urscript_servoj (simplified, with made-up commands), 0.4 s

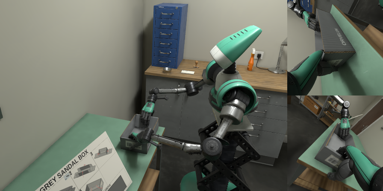R joints 38 33 -38 92 77 -65 -48, 502 -71 38, 5 16 -99, 25 95 17, 65, tips 15 10 125, 21 89 126, 4 91 125, -12 89 121, -27 88 109. L joints 37 44 -34 85 81 -53 -95, 590 221 24, 59 2 -81, 3 100 4, 4, tips 12 -47 124, 21 -65 124, 4 -68 124, -13 -69 121, -27 -69 109. Torso joints 264. Base. Camera 438 1374 926, 7 -90 -43, -100 -8 2
right: servoj([0.6619, 0.5740, -0.6561, 1.6047, 1.3460, -1.1380, -0.8347])
right: rq_move(82)
right: set_thumb([0.015, 0.010, 0.125])
right: set_index([0.021, 0.089, 0.126])
right: set_middle([0.004, 0.091, 0.125])
right: set_ring([-0.012, 0.089, 0.121])
right: set_little([-0.027, 0.088, 0.109])
left: servoj([0.6399, 0.7615, -0.5983, 1.4749, 1.4155, -0.9219, -1.6529])
left: rq_move(244)
left: set_thumb([0.012, -0.047, 0.124])
left: set_index([0.021, -0.065, 0.124])
left: set_middle([0.004, -0.068, 0.124])
left: set_ring([-0.013, -0.069, 0.121])
left: set_little([-0.027, -0.069, 0.109])
set_torso([0.264])
set_base([0.000, 0.000, 0.0000])

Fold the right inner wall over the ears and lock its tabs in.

right: servoj([0.6606, 0.5771, -0.6531, 1.6010, 1.3504, -1.1400, -0.8399])
right: rq_move(120)
right: set_thumb([0.015, 0.018, 0.124])
right: set_index([0.021, 0.079, 0.126])
right: set_middle([0.004, 0.085, 0.125])
right: set_ring([-0.012, 0.088, 0.122])
right: set_little([-0.027, 0.083, 0.109])
left: servoj([0.6324, 0.7556, -0.6021, 1.4635, 1.4137, -0.9122, -1.6633])
left: rq_move(255)
left: set_thumb([0.020, -0.083, 0.105])
left: set_index([0.021, -0.051, 0.119])
left: set_middle([0.004, -0.061, 0.122])
left: set_ring([-0.013, -0.064, 0.120])
left: set_little([-0.026, -0.066, 0.109])
set_base([0.000, 0.000, 0.0003])
